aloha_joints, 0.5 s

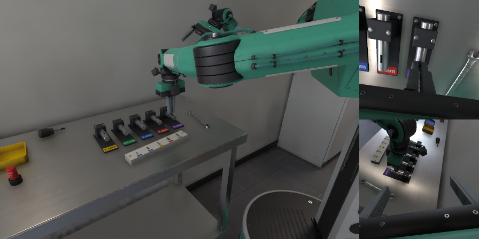R joints 30 47 -11 122 -105 71 -37, 584 -232 289, 55 65 -52, 83 -38 41, 110. L joints 80 8 -95 71 -98 81 18, 650 -27 59, 0 1 -100, -71 -71 -1, 4. Torso joints 642. Camera 461 773 432, 17 -88 -45, -98 -18 -1
[1.395, 0.148, -1.652, 1.233, -1.710, 1.415, 0.318, 0.03, 0.532, 0.812, -0.194, 2.124, -1.826, 1.242, -0.644, 1.00, 0.642]

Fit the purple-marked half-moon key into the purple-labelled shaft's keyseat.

[1.372, 0.135, -1.661, 1.196, -1.715, 1.399, 0.298, 0.00, 0.534, 0.810, -0.197, 2.115, -1.825, 1.241, -0.650, 1.00, 0.641]
